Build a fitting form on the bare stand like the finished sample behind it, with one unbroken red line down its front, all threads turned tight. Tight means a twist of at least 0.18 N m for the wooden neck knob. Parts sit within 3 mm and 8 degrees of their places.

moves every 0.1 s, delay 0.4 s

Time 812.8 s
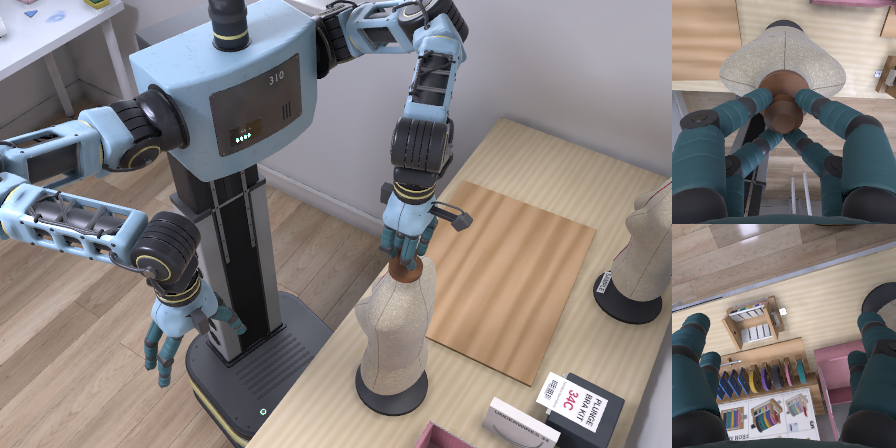C548 R447701378500600500575500566112t519434631i519566631m481566631r481434631e376646407 L526692415500600500448500415017t518516631i519483631m481492632r481507633e539637492

L502500502500578500500i500526486m500525484r500472482e504511497
L502500502500578500500
L501500502500578501500e502509497
L501500501500578501500
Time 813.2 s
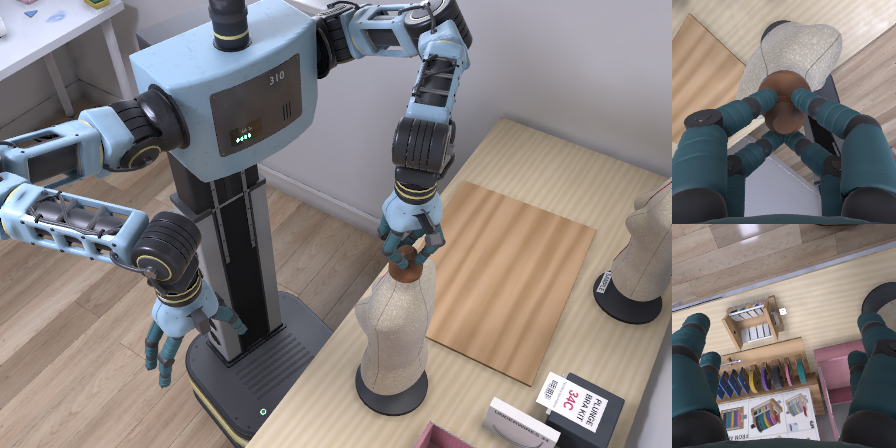C548 R448701378500600500575500566112t519434631i519566631m481566631r481434631e376646407 L527693416500600500401500484008t519512630i519488630m481495630r481505631e541640492

L501500501500578501500
L501500501499578500500e501509496
L501500501499578500500
L501500501500578500500
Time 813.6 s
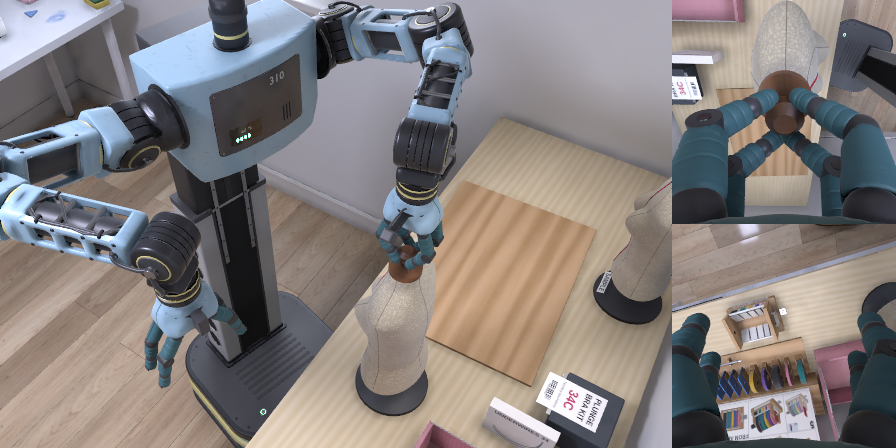C548 R447701378500600500575500566112t519434631i519566631m481566631r481434631e376646407 L527693415500600500422500563007t520512630i519488630m481495630r481505631e543643491

L501500501500578500500e499507496
L500500501500578500500
L500500501500578500500
L500500501500578500500e498506496
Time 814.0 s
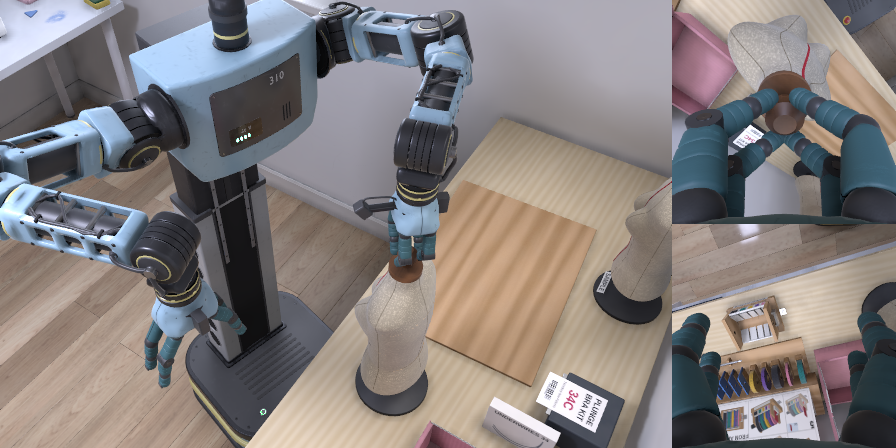C548 R447701378500600500575500566112t519434631i519566631m481566631r481434631e376646407 L528693415500600500495500600007t520511630i519488630m481495630r481505631e544646490

L500501502500578500500
L500501502500578500500
L500500502500578500500e499505497
L500500502500578500500
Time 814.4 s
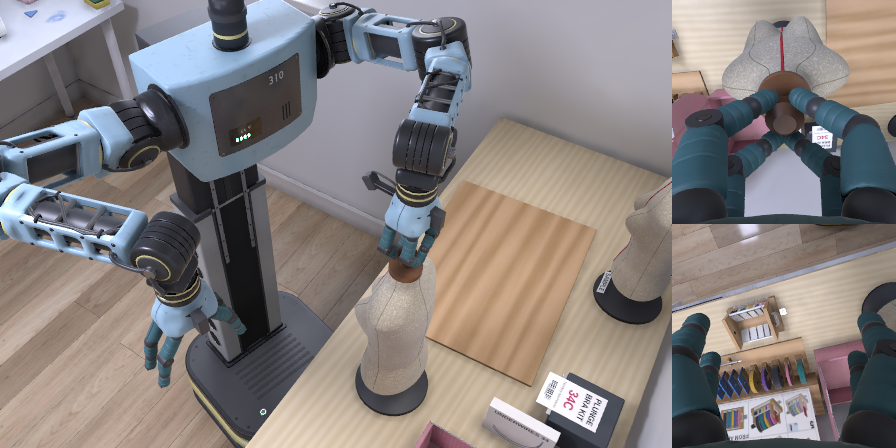C548 R447701378500600500575500566112t519434631i519566631m481566631r481434631e376646407 L527693415500600500572500570007t520511630i519488630m481495630r481505631e544648489

L500500502500578500500
L500500503500578500500e500504498
L500500503500578500500
L500500503500578500500
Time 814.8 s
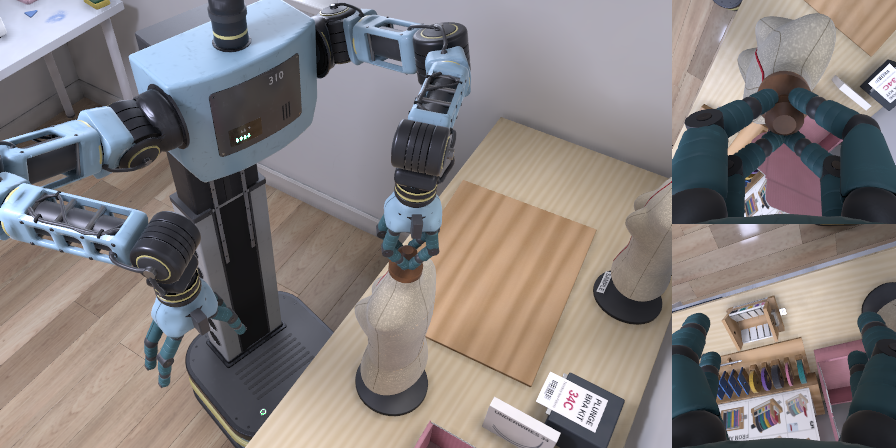C548 R447701378500600500575500566112t519434631i519566631m481566631r481434631e376646407 L527693414500600500600500493007t520511629i519488630m481495630r481505631e544650489

L500500503499578500500e501503499
L500500503499574500500
L500500503499555500500
L501500502500532500500
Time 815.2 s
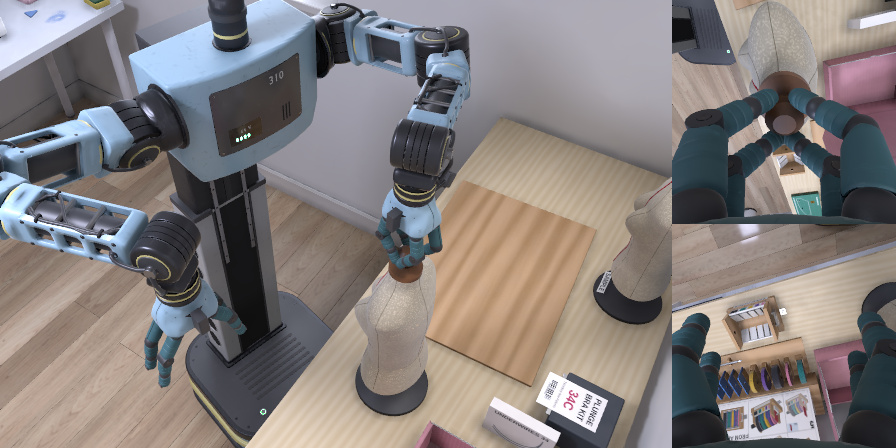C548 R447701378500600500575500566112t519434631i519566631m481566631r481434631e376646407 L527693415500600500561500421007t520511629i519488630m481495630r481505631e544651488

hold
Lt499486493i500523487m500522486r500475484
Lt499485493i500526486m500525484r500473482
Lt499487494i500522488m500521487r500476485
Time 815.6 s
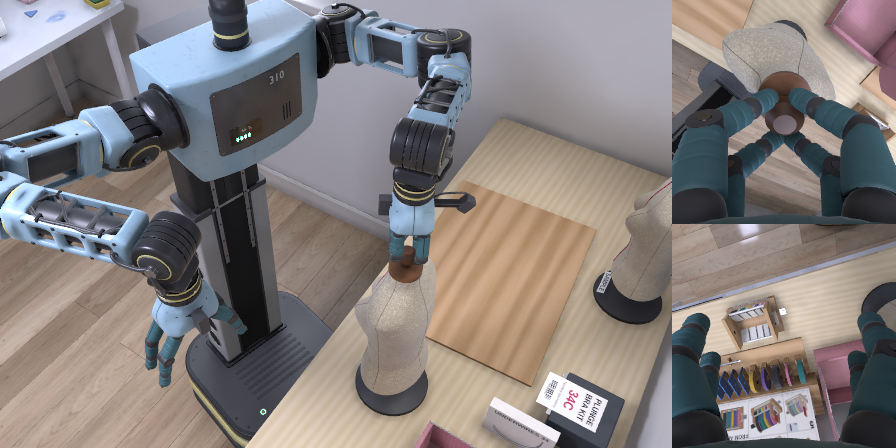C548 R448701378500600500575500566112t519434631i519566631m481566631r481434631e376646407 L527693415500600500493500400007t520511629i519488630m481495630r481505631e545653489

Li500523488m500522487
Lt499492496i500516492m500514491r500484490
L500500502499497500500t499502500i500502498m500497498r500502497
L500500501500492500500t499509502i500492501m500486501r500514500
L500500501500484500500t499510502i500491501m500485502r500517501
L500499501500466500500t499510502i500490501m500485502r500517501
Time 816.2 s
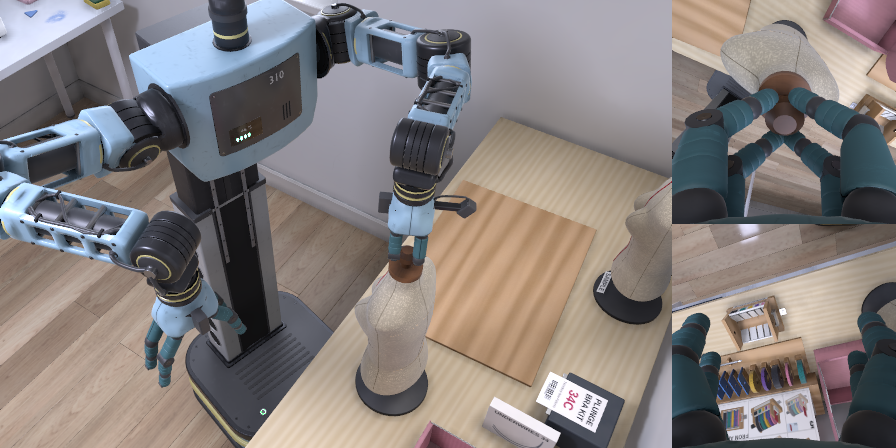C548 R447701378500600500575500566112t519434631i519566631m481566631r481434631e376646407 L527693415500600500486500401007t520511629i519488630m481495630r481505631e545653488

L500499501500447500500t499504501i500494501m500492501e497495499
L500499501500432500500t499501500i500498500m500497500r500503500
L501499501500425500500i500501500r500499500
L501499501500423500500t500499499m500501500e496494498
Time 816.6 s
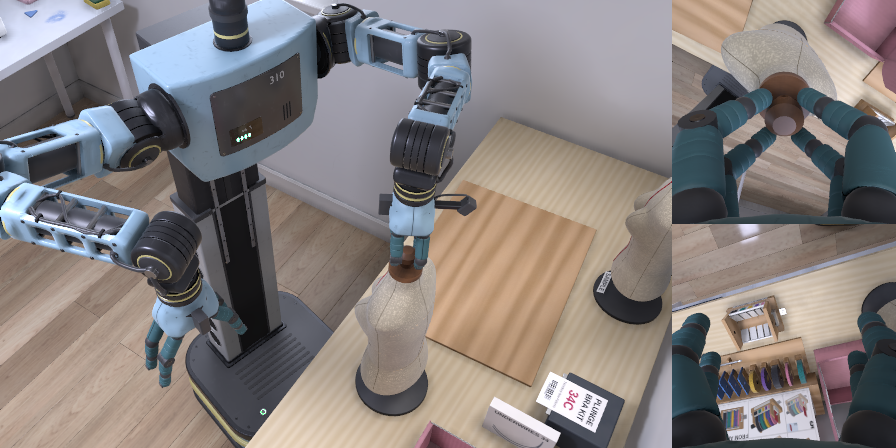C548 R448701378500600500575500566112t519434631i519566631m481566631r481434631e376646407 L527693415500600500496500400022t519520631i519481631m481483631r481517631e545653488

L501499501500422500500
L501499501500422500500r500499500
L501499501500422500500
L502499502500421500500e497495499
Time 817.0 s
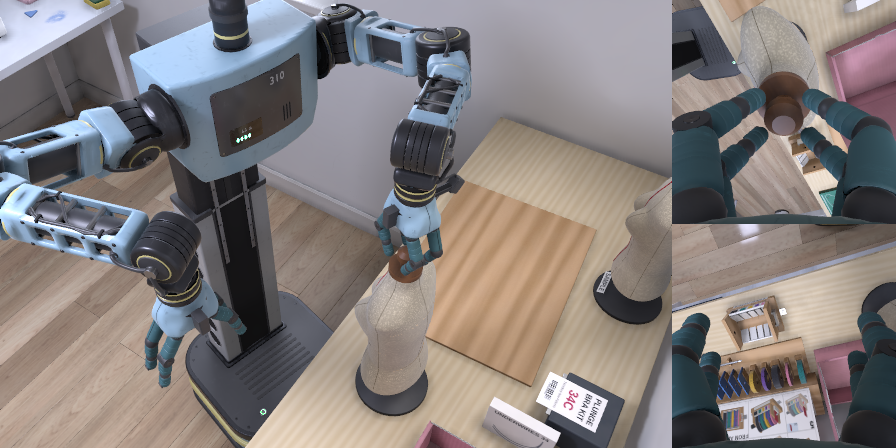C548 R447701378500600500575500566112t519434631i519566631m481566631r481434631e376646407 L527693415500600500562500421028t518522631i519478631m481478631r481522631e545652489

L502499503501421500500
L502499503500421500500
L501499503500422500500e498493501
L501499503500422500500
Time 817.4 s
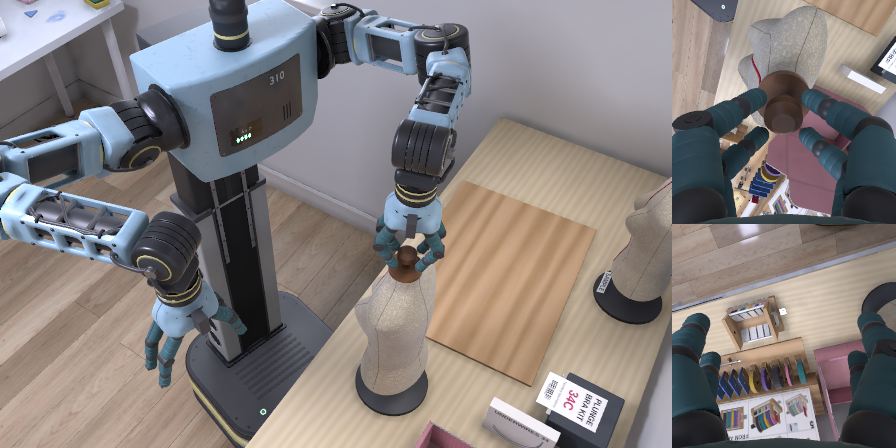C548 R448701378500600500575500566112t519434631i519566631m481566631r481434631e376646407 L527693414500600500600500494026t519521631i519479631m481479631r481521631e544650489

L501499503500422500500
L501499504500421500500e498493501
L500499503500421500500e498492502
L500499504500421500500
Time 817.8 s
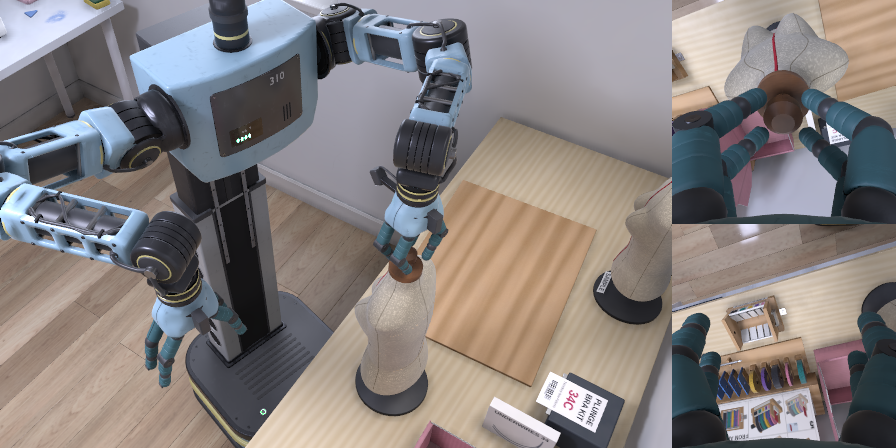C548 R448701378500600500575500566112t519434631i519566631m481566631r481434631e376647407 L528693415500600500570500571026t519521631i519479631m481479631r481521631e544649489

L500499504500421500500
L499499504500422500500e497492502
L499499503500422500500e496491502
L499499503500422500500
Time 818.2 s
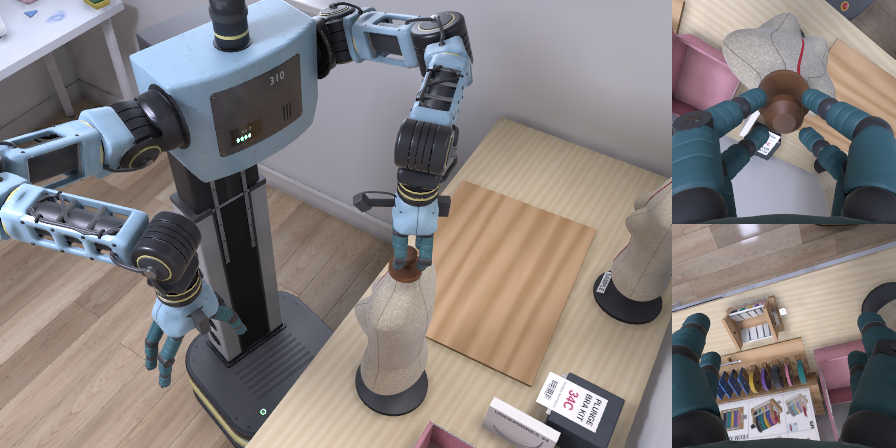C548 R448701378500600500575500566112t519434631i519566631m481566631r481434631e376646407 L528693415500600500493500600026t519521631i519479631m481479631r481521631e543646490

L499499502500421500500
L499500502500421500500e495491501
L499500502500421500500
L498499502500422500500
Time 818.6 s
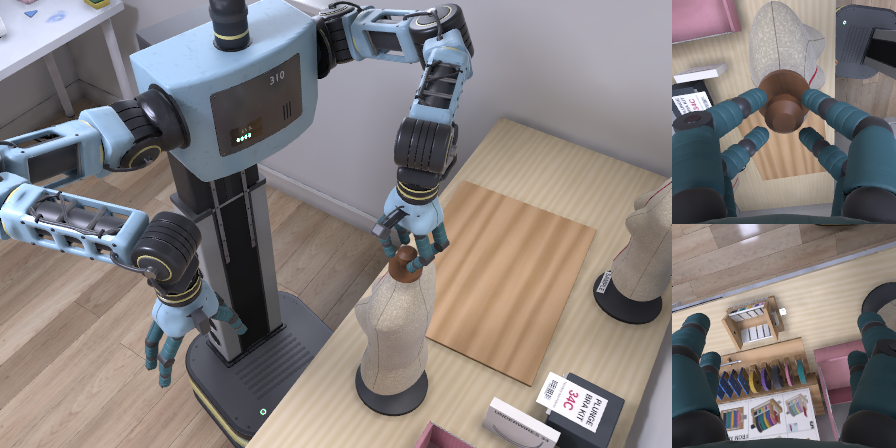C548 R448701378500600500575500566112t519434631i519566631m481566631r481434631e376646407 L528693416500600500420500561026t519521631i519479631m481479631r481521631e543643491

L498499501500422500500e492490500
L499499501500422500500
L499499501500425499500e489489499
L500499501500445499500
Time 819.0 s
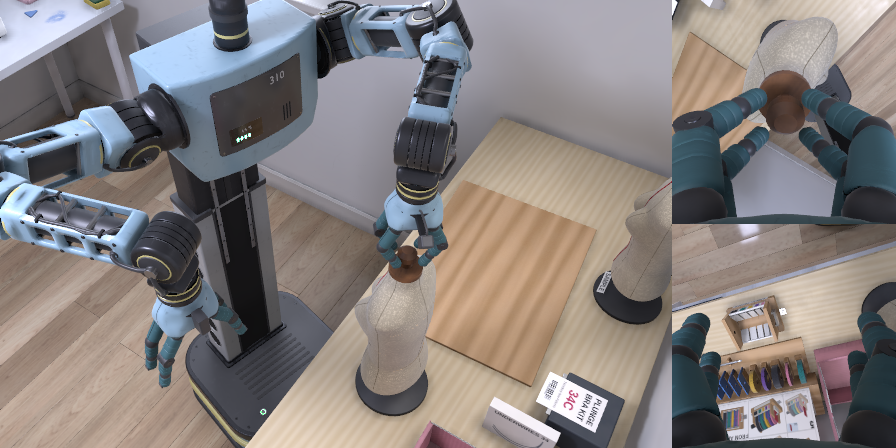C548 R448701378500600500575500566112t519434631i519566631m481566631r481434631e376646407 L527693416499600500402499480026t519521631i519479631m481479631r481521631e542641491

L500499501500468500500
hold
L500499502500495500500
hold
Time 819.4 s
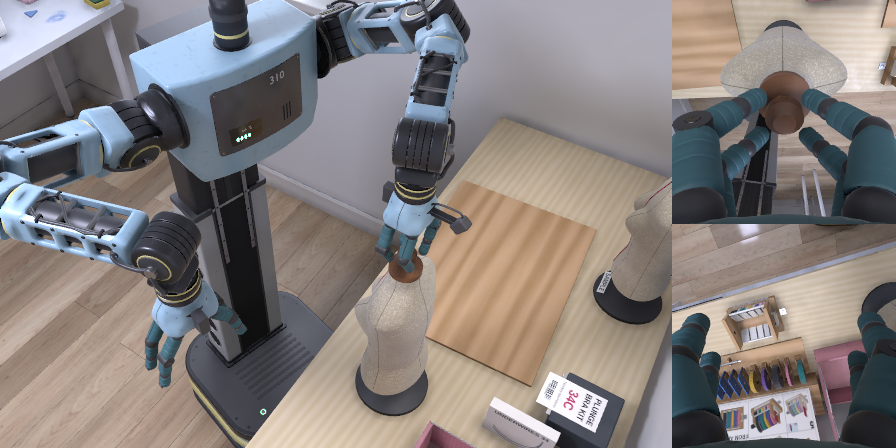C548 R448701378500600500575500566112t519434631i519566631m481566631r481434631e376646407 L527693415500600500448500414026t519521631i519479631m481479631r481521631e540637492

hold
hold
L500500502500501500500t500496500i500505500m500505500r500495500
hold
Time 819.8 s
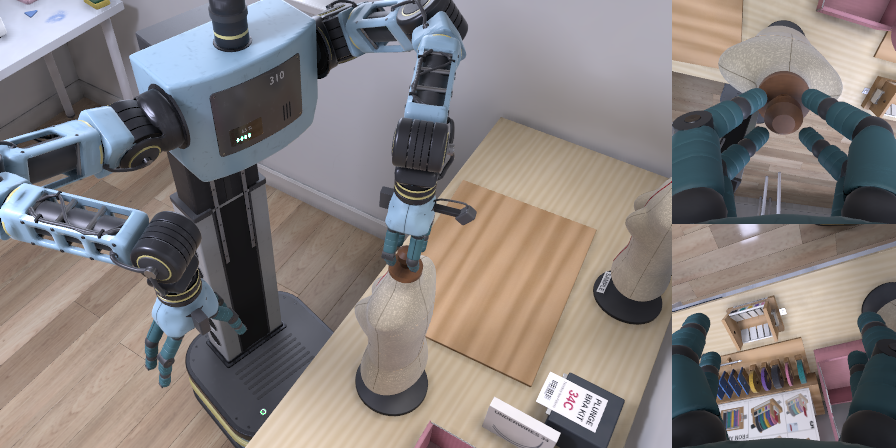C548 R448701378500600500575500566112t519434631i519566631m481566631r481434631e376646407 L527692415500600500466500406026t519521631i519479631m481479631r481521631e538636492

L500500502500502500500t500496500i500505500m500505500
Lt500496500i500505500m500505500r500495500
Lt500496500i500505500m500505500r500495500
L500499503500502500500t500496500i500501500m500505500
Lt500501500m500505500r500495500
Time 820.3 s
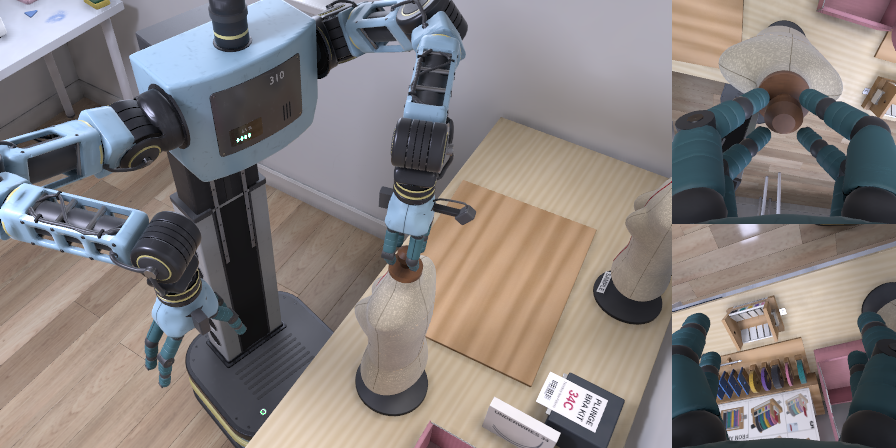C548 R447701378500600500575500566112t519434631i519566631m481566631r481434631e376646407 L527692415500600500465500406021t519519631i519482631m481482631r481518631e538636492

L499500503499504500500m500505500r500495500
L499500503499508500500m500506500
L500500503499516500500t500495499i500507498m500505498r500496498
L500500503500534500500t500487495i500518492m500514492r500487493e501504498
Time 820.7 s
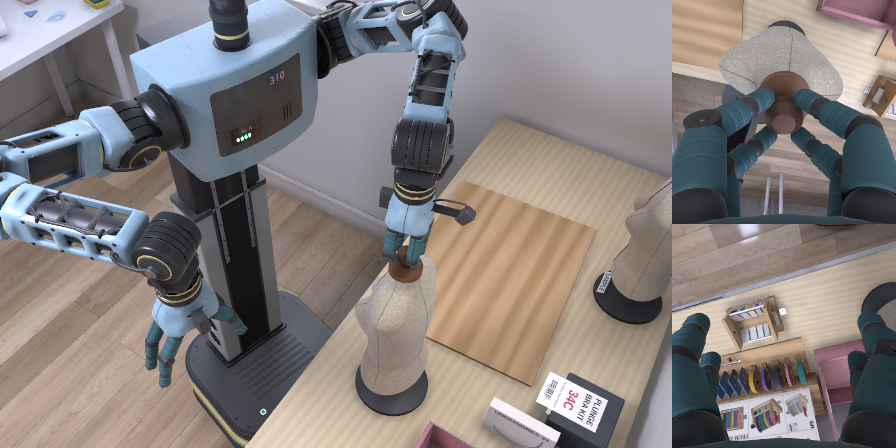C548 R448701378500600500575500566112t519434631i519566631m481566631r481434631e376646407 L527693415500600500464500407014t519515631i519485632m481487631r481513631e538636491

L500500502500553500500t500482492i500526487m500521487r500479488
L500500503500567500500m500519489
L501499503500574500500t499484493i500526487m500519489r500480489e506510498
L501499503500577500500i500527485m500520488r500479488
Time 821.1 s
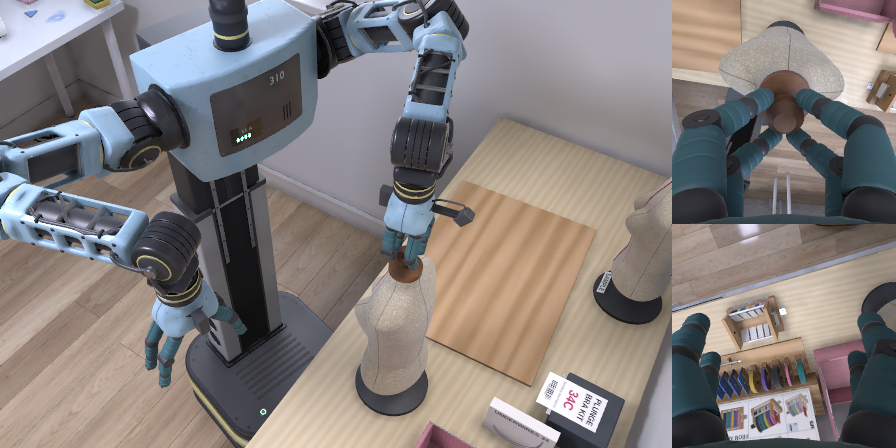C548 R448701378500600500575500566112t519434631i519566631m481566631r481434631e376646407 L527693415500600499459500409016t519517631i519484631m481491632r481510631e539636492

L501499503500578500500t499485493
L501499503500578501500e504511497
L501500503500578501500
L501500502500578501500
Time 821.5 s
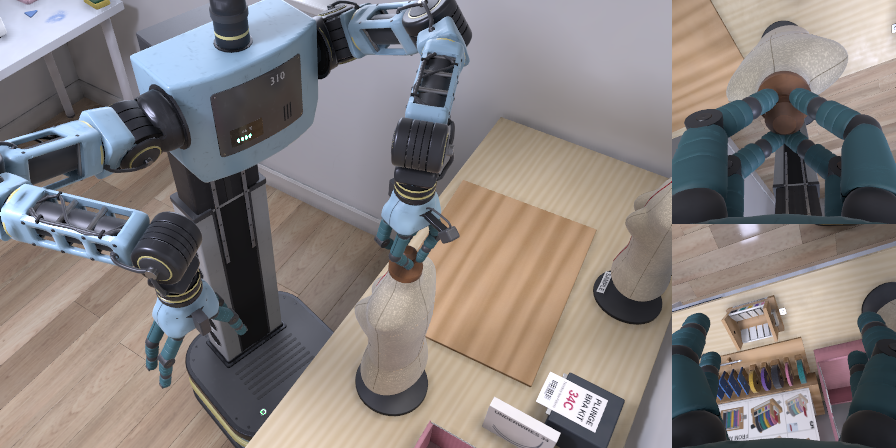C548 R448701378500600500575500566112t519434631i519566631m481566631r481434631e376646407 L527693416500600500412500452008t520512629i519488630m481495629r481507629e541639492

L501500502499578500500e502510496
L501500502499578500500
L500500502500578500500
L500500501500578500500e500509495
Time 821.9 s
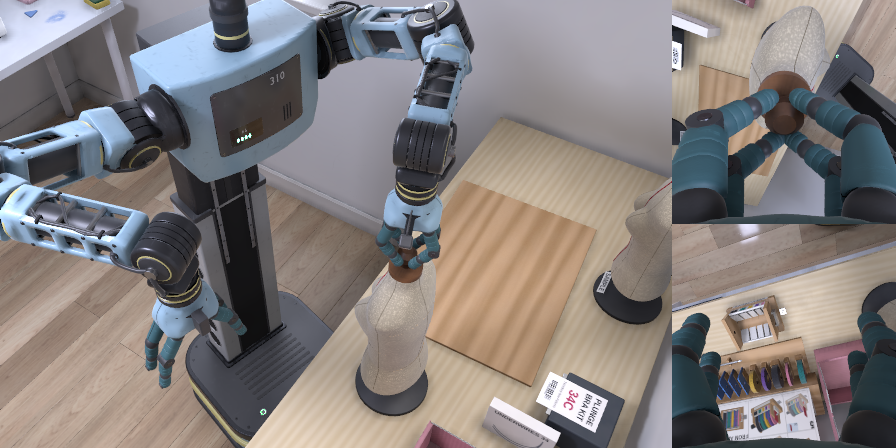C548 R448701378500600500575500566112t519434631i519566631m481566631r481434631e376646407 L527693415500600500406500534007t520511629i519488630m481495629r481506629e542642491

L500501501500579500500
L500501501500579500500
L500501501500578500500e498507495
L499501501500578500500
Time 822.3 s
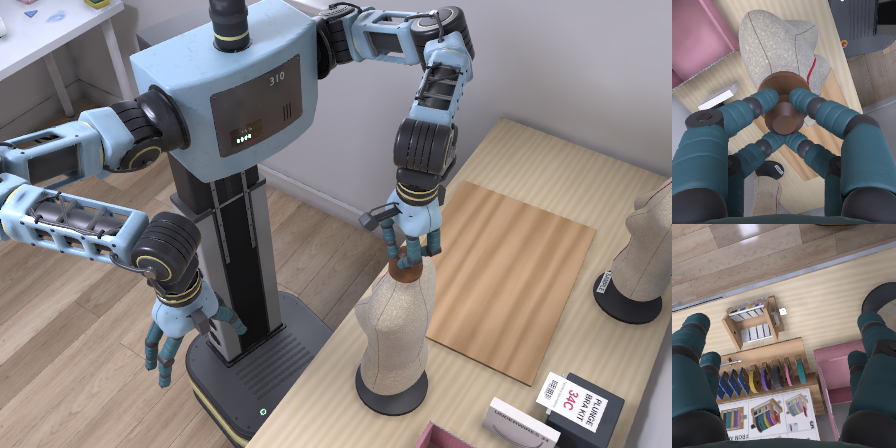C548 R447701378500600500575500566112t519434631i519566631m481566631r481434631e376647407 L527693415500600500463500593007t520511629i519488630m481495629r481506629e544645491

L499501502500578500500
L499501502500578500500e499506496
L499501502500578500500
L499501502500578500500
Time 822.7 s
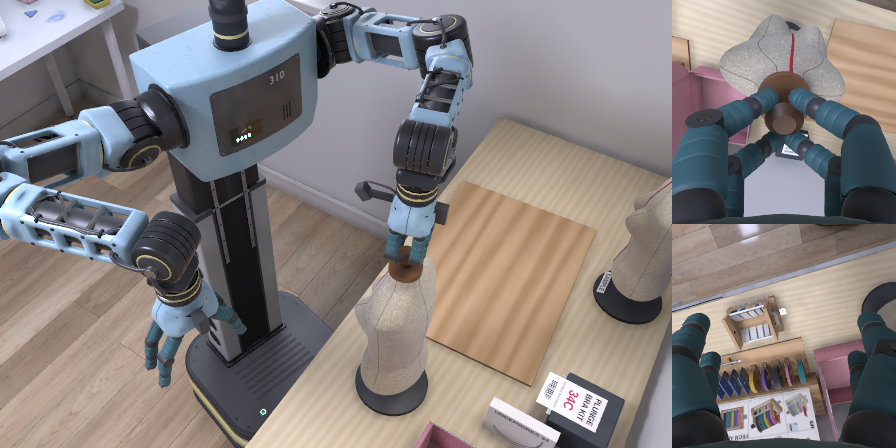C548 R447701378500600500575500566112t519434631i519566631m481566631r481434631e376646407 L527693415500600500545500589007t520511629i519488630m481495629r481506629e544647490

L499501502500579500500e499506497
L499501503500579500500
L499501503500578500500
L499501503500578500500e500504499
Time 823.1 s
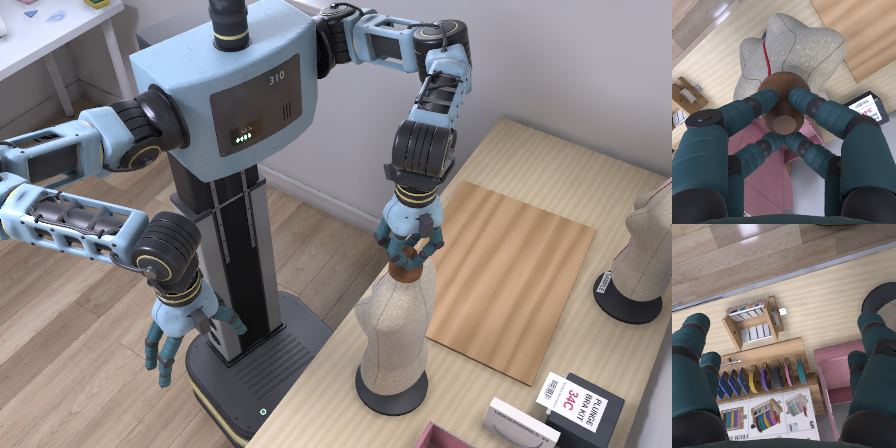C548 R447701378500600500575500566112t519434631i519566631m481566631r481434631e376646407 L527693415500600500597500525007t520511629i519488630m481495629r481506629e544649489

L499501503499578500500
L499501503499578500500
L499501503499575500500
L499501503500555500500i501526485m501519489r501480488e500503499
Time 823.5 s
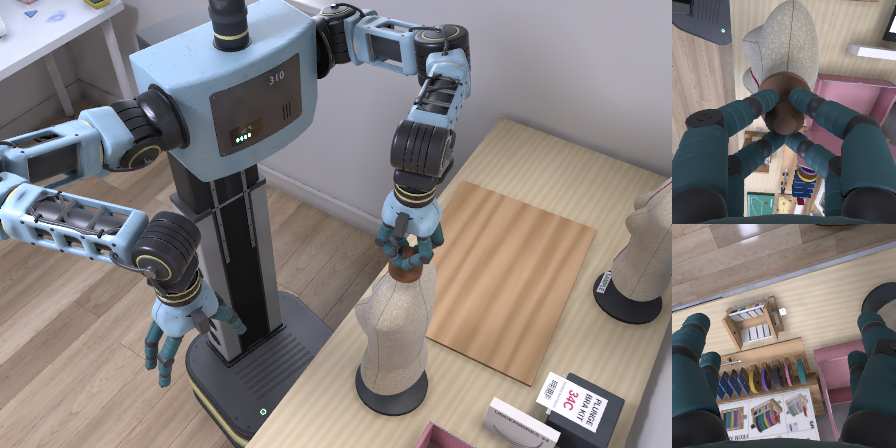C548 R447701378500600500575500566112t519434631i519566631m481566631r481434631e376646407 L527693415500600500588500453007t520511629i519488630m481495629r481506629e544651489

L499501503500532500500
hold
hold
hold
